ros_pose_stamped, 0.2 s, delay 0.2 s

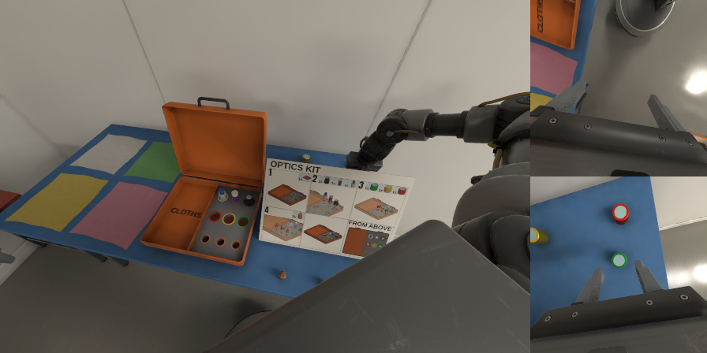R 453 -598 89, 28 -21 -94, -61 -80 0, 56. L 361 339 345, 0 0 -100, -87 50 0, 110. Base. Head -26 49. Camera 121 -34 681, 59 -29 -75, -43 -90 0
right_pose: {position: {x: 0.4531, y: -0.5981, z: 0.0890}, orientation: {x: 0.932, y: -0.315, z: 0.169, w: 0.057}}
right_gripper: {position: 0.0560}
left_pose: {position: {x: 0.3606, y: 0.3394, z: 0.3451}, orientation: {x: 0.500, y: -0.866, z: 0.002, w: 0.001}}
left_gripper: {position: 0.1100}
base: {forward: 0.0000, left: 0.0000, turn_left: 0.000}
head: {pan: -0.450, tilt: 0.851}

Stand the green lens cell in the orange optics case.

right_pose: {position: {x: 0.4527, y: -0.5976, z: 0.0715}, orientation: {x: 0.933, y: -0.315, z: 0.166, w: 0.057}}
left_pose: {position: {x: 0.3605, y: 0.3395, z: 0.3451}, orientation: {x: 0.500, y: -0.866, z: 0.002, w: 0.001}}
